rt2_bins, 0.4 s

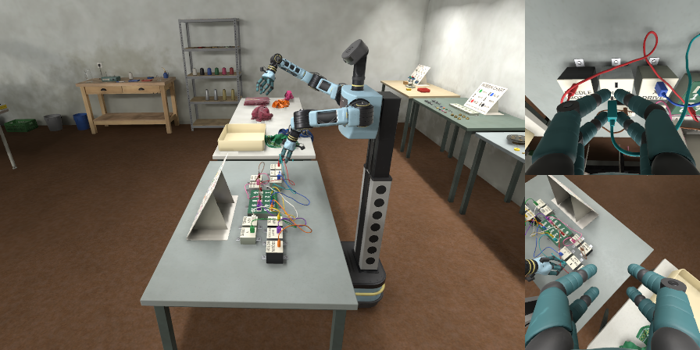R 570 -363 503, 40 40 -82, 71 -71 0, 40, tips 19 -28 131, 19 28 131, -19 28 131, -19 -28 131. L 434 -83 145, 36 -3 -93, 3 100 -2, 3, tips 19 10 131, 19 -10 131, -19 -12 132, -19 12 132. Base. Camera 458 1714 888, 5 -90 -43, -100 -5 -2

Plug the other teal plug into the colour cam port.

0 128 128 128 128 128 128 163 128 128 128 128 128 128 128 128 128 128 128 128 129 129 127 128 128 130 247 128 128 128 128 128 128 128 130 127 128 127 127 128 128 128
